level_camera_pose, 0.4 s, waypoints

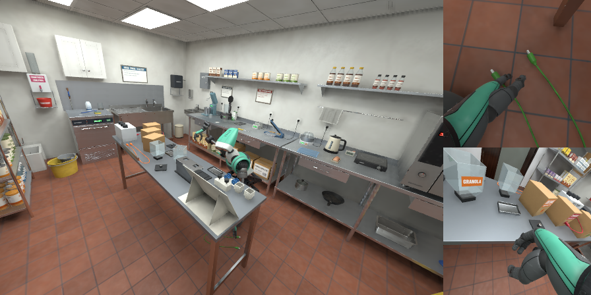R -218 685 1817, 3 99 -14, -97 0 -23, 31, tips 15 24 124, 24 70 125, 6 70 125, -10 40 66, -21 39 60. L 232 1600 1327, -67 72 -18, -74 -65 17, 40, tips 67 -89 86, 33 -139 101, 6 -149 107, -22 -141 102, -48 -119 88. Base. Camera 1679, 4 38 92, 100 -9 0
R445671704503599486403500477031t500500500i500500500m500500500r500500500l500500500 L558900582433572482426435517040t500500500i500500500m500500500r500500500l500500500 B500500500

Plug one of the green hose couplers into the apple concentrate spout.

R446671704503599486403500477031 L558903582433572482426435517043t502501501i500499499m500498498r500499499l500500499
